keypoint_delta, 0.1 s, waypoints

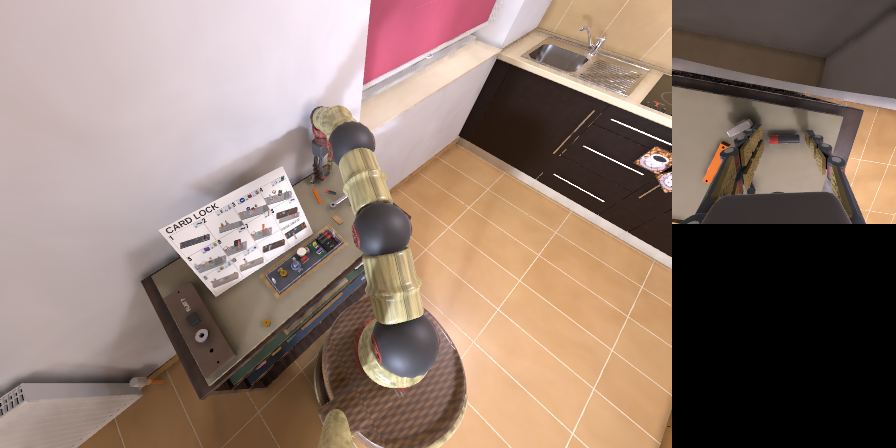R -51 863 838, 1 100 -1, 58 0 81, 66. Base. Camera 905, 0 85 53, 100 0 0

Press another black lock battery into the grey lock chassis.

R500504499500501501500500501 B500500500
